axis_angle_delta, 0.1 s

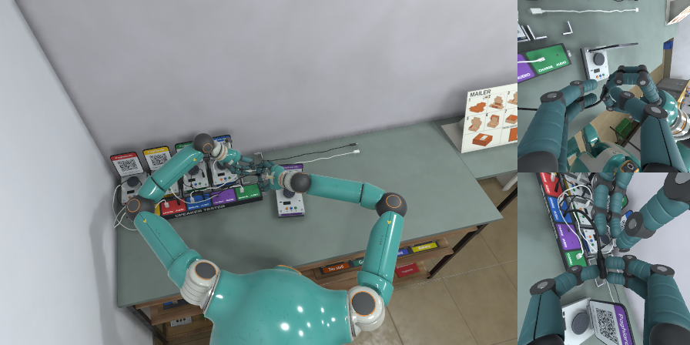R 549 149 243, 45 70 -55, 76 2 65, 6, tips 0 -14 129, 12 9 130, -12 10 130. L 540 184 281, 23 -61 -76, 1 -78 62, 18, tips 0 18 145, 12 -17 146, -12 -17 146. Base. Camera -275 -7 1388, 58 11 -80, 17 -99 -1

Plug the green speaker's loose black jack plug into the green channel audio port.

right position: 0.0 0.0 0.0; gripper: 0.0; thumb: 0.0 0.4 -0.3; index: 0.0 -0.4 -0.2; middle: 0.0 -0.4 -0.2
left position: -0.1 -0.8 -0.5; rotation: 0.62 -0.69 -0.36 8.2; gripper: 1.8; thumb: 0.0 0.0 0.0; index: 0.0 0.0 0.0; middle: 0.0 0.0 0.0
base: 0.0 0.0 0.0
